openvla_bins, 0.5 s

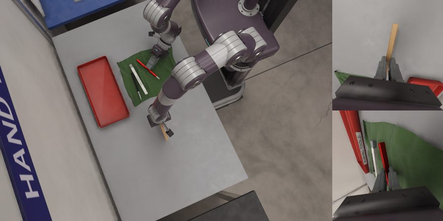R -81 -226 1529, -51 71 49, 42 -29 86, 12. L -30 52 1412, 2 21 98, -92 38 -7, 12. Base. Camera 1462, -1 -22 -98

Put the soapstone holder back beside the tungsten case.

129 125 123 139 138 126 40 128 128 128 128 128 128 0 128 128 128
